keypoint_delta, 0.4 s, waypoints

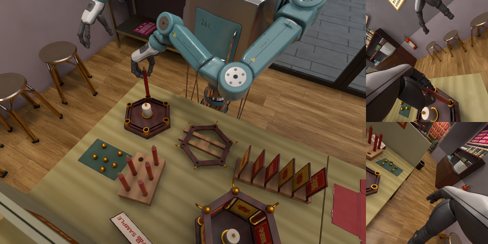R -333 464 769, 0 100 0, -66 0 -75, 96, tips 15 -12 123, 24 105 124, 6 106 125. L -138 527 631, 0 100 0, 98 0 20, 10, tips 15 -32 124, 24 -58 125, 6 -58 125. Base. Camera 1500, 2 80 60, 100 -3 0

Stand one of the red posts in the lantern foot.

R500500500i500500500m500500500 L499512501495499500504499502t501498500i499502500m500501500
